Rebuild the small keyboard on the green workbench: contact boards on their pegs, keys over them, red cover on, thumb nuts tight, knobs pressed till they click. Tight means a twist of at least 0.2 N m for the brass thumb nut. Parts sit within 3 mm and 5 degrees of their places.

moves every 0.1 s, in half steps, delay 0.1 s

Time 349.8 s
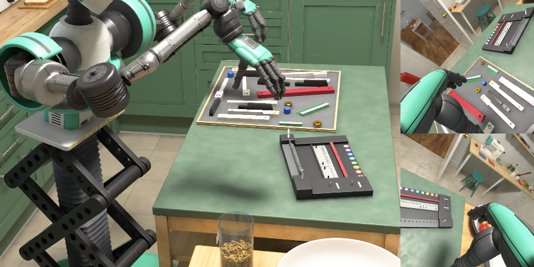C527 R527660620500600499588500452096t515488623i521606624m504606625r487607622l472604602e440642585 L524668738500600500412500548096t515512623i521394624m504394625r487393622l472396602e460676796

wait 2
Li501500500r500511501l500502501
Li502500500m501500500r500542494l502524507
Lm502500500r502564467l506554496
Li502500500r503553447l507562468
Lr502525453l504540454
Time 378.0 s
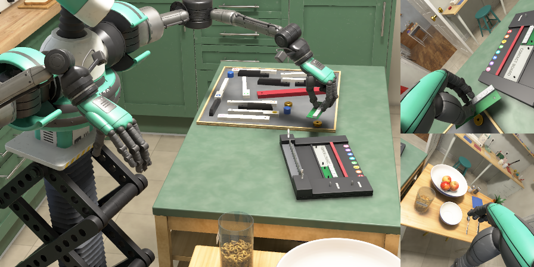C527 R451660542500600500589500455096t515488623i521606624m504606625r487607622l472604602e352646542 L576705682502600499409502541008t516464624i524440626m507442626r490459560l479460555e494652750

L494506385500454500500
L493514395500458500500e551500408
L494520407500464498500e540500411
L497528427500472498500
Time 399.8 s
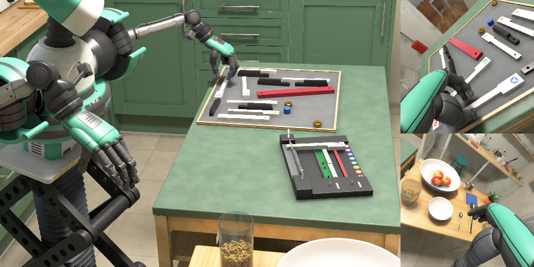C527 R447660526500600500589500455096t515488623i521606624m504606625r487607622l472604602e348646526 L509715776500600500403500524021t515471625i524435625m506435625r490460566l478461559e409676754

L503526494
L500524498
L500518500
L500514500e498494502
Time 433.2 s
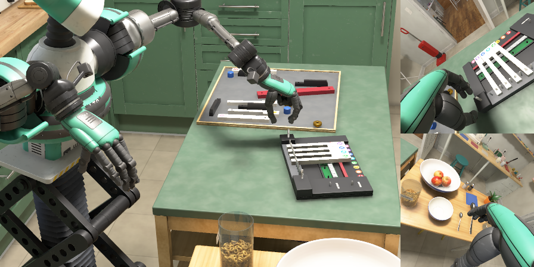C527 R447660526500600500589500455096t515488623i521606624m504606625r487607622l472604602e348646526 L546705670502600503400502506032t515477625i523430625m506429626r490460566l479461560e479647745

L470500570500580502500
L472500568500578502500e423530533
L472502570500578502500
L471504572500580504500
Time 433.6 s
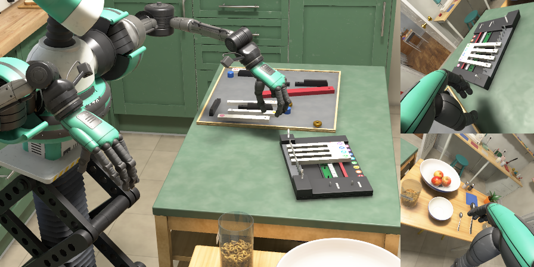C527 R446660526500600500589500455096t515488623i521606624m504606625r487607622l472604602e348646526 L539705687503600502425501566032t515477625i523430625m506429626r490460566l479461560e455659758

L472508570500582504500
L472510566500582504500e502506498
L475514558500580504500e519504494
L478516548499574506500
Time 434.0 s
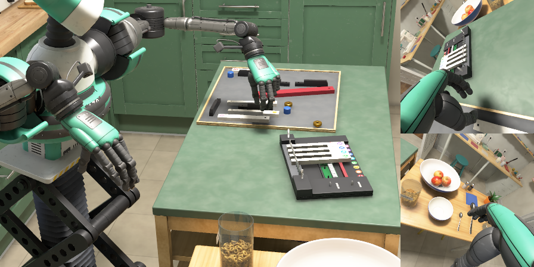C527 R447660526500600500589500455096t515488623i521606624m504606625r487607622l472604602e348646526 L533707699503600500467501595032t515477625i523430625m506429626r490460566l479461560e452660759

L483520537501564506500
L488520525502552504500
L491524515502534502500
L495526510502516502500
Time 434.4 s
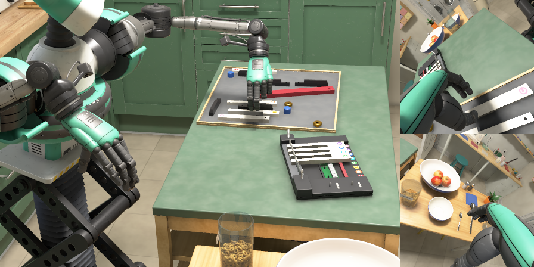C527 R447660526500600500589500455096t515488623i521606624m504606625r487607622l472604602e348646526 L530711707501600499514501599032t515477625i523430625m506429626r490460566l479461560e458659757

L498520504
hold
hold
hold
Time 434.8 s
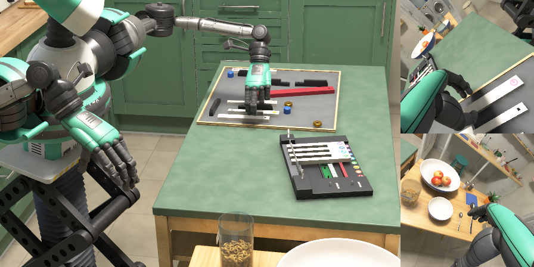C527 R447660526500600500589500455096t515488623i521606624m504606625r487607622l472604602e348646526 L529715709500600500521500598032t515477625i523430625m506429626r490460566l479461560e460658757

L502512502
L502524504
L502528502
L500524500
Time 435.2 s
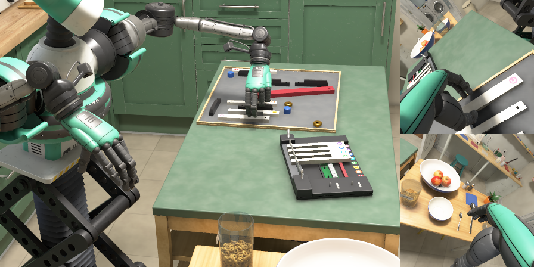C527 R447660526500600500589500455096t515488623i521606624m504606625r487607622l472604602e348646526 L529718709500600500521500598032t515477625i523430625m506429626r490460566l479461560e460658757

L500518500
L500512500
L500506500
hold
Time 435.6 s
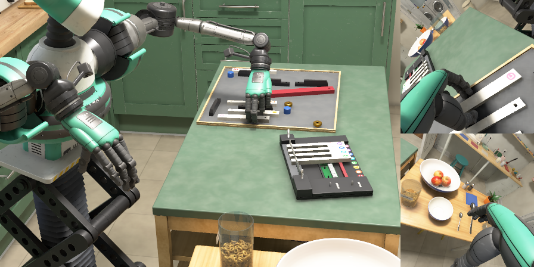C527 R447660526500600500589500455096t515488623i521606624m504606625r487607622l472604602e348646526 L529722709500600500521500598032t515477625i523430625m506429626r490460566l479461560e461657756

hold
Lt500494500i500504500m500506500
hold
Lm500506500
Lt500495500i500504500m500506499
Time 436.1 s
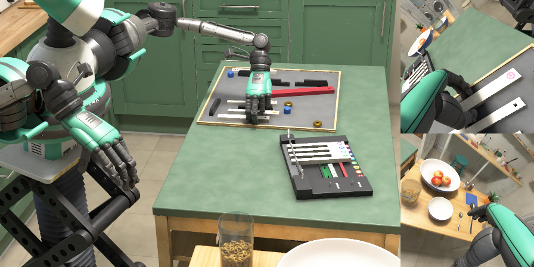C527 R447660526500600500589500455096t515488623i521606624m504606625r487607622l472604602e348646526 L529722709500600500521500598024t515473625i523433625m506434626r490460566l479461560e461657756

Lt500496500i500504501m500506500
Lt500500499i500504500m500501499
Lt500496499i500501500m500502499
Lt501489497i500503498m500505497r500499499l500500498
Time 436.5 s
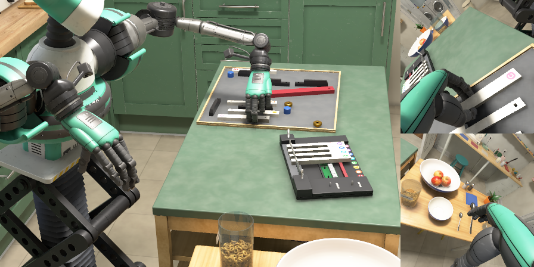C527 R447660526500600500589500455096t515488623i521606624m504606625r487607622l472604602e348646526 L529722709500600500521500598020t515471625i523436626m506437626r490460566l479461560e461657756

Lt502482495i499505498m500508497r500500497
Lt502481494i499507497m500509496l501500497
Li499508498r500500497
Lt501483495r500500497l501499497
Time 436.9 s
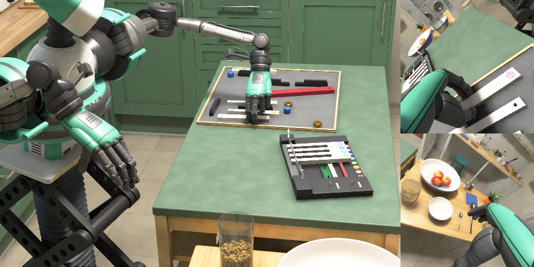C527 R447660526500600500589500455096t515488623i521606624m504606625r487607622l472604602e348646526 L529722709500600500521500598018t515469624i523436625m506437625r490460564l479461558e461657756

hold
Lr500500497l500500498
Lr500500497l500500498
L500490500
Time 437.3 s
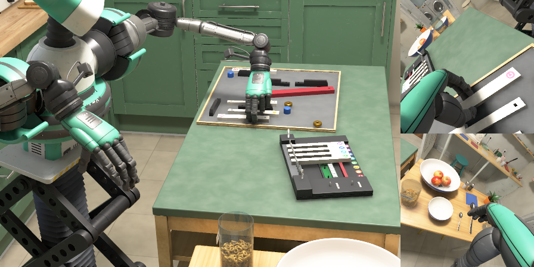C527 R447660526500600500589500455096t515488623i521606624m504606625r487607622l472604602e348646526 L529722709500600500521500598017t515469624i524436625m507437625r490460560l479460554e461657756

L500474500r500499497l500499498
L505454492500492500500
L512436479500480500500
L521438466500460502500r499499499l500499499e488510503
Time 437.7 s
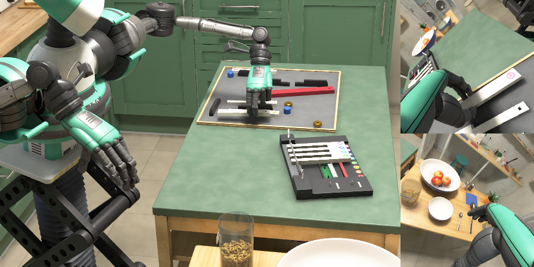C527 R447660526500600500589500455096t515488623i521606624m504606625r487607622l472604602e348646526 L530715708500600500517500599017t515469624i524436625m507437625r490459557l479459552e460657757

L528456458500436502500
L530472453500422500500
L530482453498418500500r500498499
L530488453498416498500
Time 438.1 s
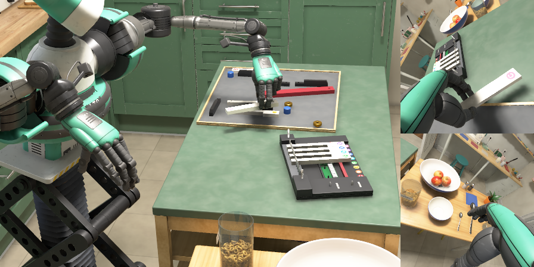C527 R447660526500600500589500455096t515488623i521606624m504606625r487607622l472604602e348646526 L536707699499600500470500595017t515469624i524436625m507437625r490459556l478459551e457659758

L531494451498416498500
L530496453498418498500e512494495
L526498456498418498500
L524498462498414498500
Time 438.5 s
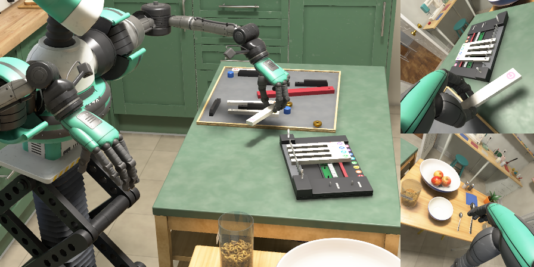C527 R447660526500600500589500455096t515488623i521606624m504606625r487607622l472604602e348646526 L542705689500600499421500561017t515469624i524436625m507437625r490457556l478459551e457657758

L522500462498412498500
L524500462500412498500
L526502462500412498500
L526502462500410498500
